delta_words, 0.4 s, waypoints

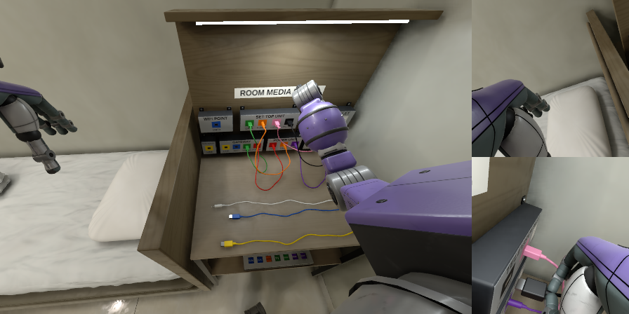R 345 386 531, 12 96 26, 99 -11 -4, 0, tips 17 37 106, 19 52 108, 6 44 63, -10 43 56. L -320 190 217, 0 100 0, 45 0 -89, 96, tips 15 12 123, 21 -106 124, 4 -106 125, -13 -107 122. Base. Head -27 46. Camera 1376, 0 72 70, 100 0 0

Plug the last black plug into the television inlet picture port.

R away 2 tipaway 0t502510495i502490494m500500500r500500500 L up 1 B500500500
